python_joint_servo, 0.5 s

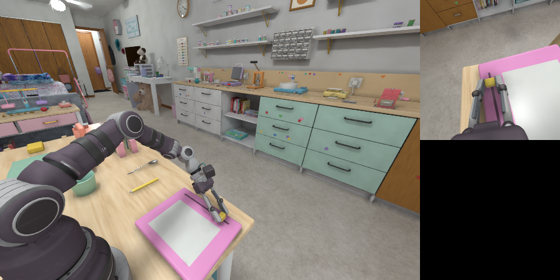R joints -28 69 -17 76 36 43 -98, 317 -61 41, 6 -68 -73, -100 -9 1, 21. Camera 65 -275 419, 64 64 -43, 71 -70 0
arm.servo_j([-0.488, 1.212, -0.299, 1.321, 0.624, 0.744, -1.715])
arm.gripper.move(0.021)

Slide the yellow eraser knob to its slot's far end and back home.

arm.servo_j([-0.733, 1.344, -0.327, 1.040, 0.710, 1.061, -1.650])
arm.gripper.move(0.000)
